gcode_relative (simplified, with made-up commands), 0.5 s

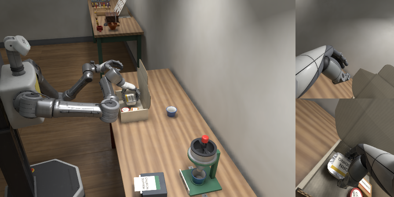R 691 18 855, 0 0 -100, 99 -13 0, 72, tips 12 7 134, 25 95 135, 7 95 135, -11 95 131. L 684 211 1000, 70 -70 -16, -71 -66 -23, 25, tips 15 -30 134, 25 -71 135, 7 -72 136, -11 -72 131. Base. Camera 220 -1410 1832, 33 77 -55, 92 -38 1

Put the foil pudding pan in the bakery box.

T1 G91 G1 X-0.5 Y-0.1 Z-22.8 A0.0 B0.0 C0.0 S72.4
T1 M100 (thumb) 3.9 -13.6 1.3
T1 M100 (index) 0.5 5.2 -0.2
T1 M100 (middle) 0.2 5.6 -0.1
T1 M100 (ring) -0.3 3.9 0.0
T2 G91 G1 X0.0 Y0.0 Z0.0 A0.0 B0.0 C0.0 S25.2
